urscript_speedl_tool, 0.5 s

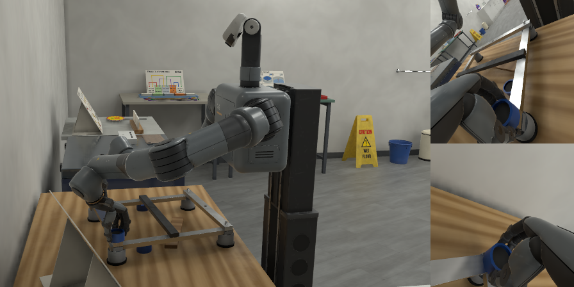R -443 615 1773, 0 100 1, -96 0 28, 44, tips 17 17 124, 26 78 125, 6 77 125, -15 71 121. L -295 619 1423, 0 100 2, -50 2 -86, 42, tips 17 -18 123, 26 -76 124, 6 -76 124, -15 -70 121. Base. Camera 712, 1 22 98, 100 -3 0

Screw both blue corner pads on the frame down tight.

speedl(in_tool([-0.001, -0.001, 0.004, 0.00, 0.00, 0.36]), a=5) # right
rq_move(179) # right
set_thumb([0.000, 0.000, 0.000]) # right
set_index([0.000, 0.000, 0.000]) # right
set_middle([0.000, 0.000, 0.000]) # right
set_ring([0.000, 0.000, 0.000]) # right
speedl(in_tool([0.000, 0.000, 0.008, 0.01, 0.01, 0.35]), a=5) # left
rq_move(183) # left
set_thumb([0.000, 0.000, 0.000]) # left
set_index([0.000, 0.000, 0.000]) # left
set_middle([0.000, 0.000, 0.000]) # left
set_ring([0.000, 0.000, 0.000]) # left
set_base([0.000, 0.000, 0.000])
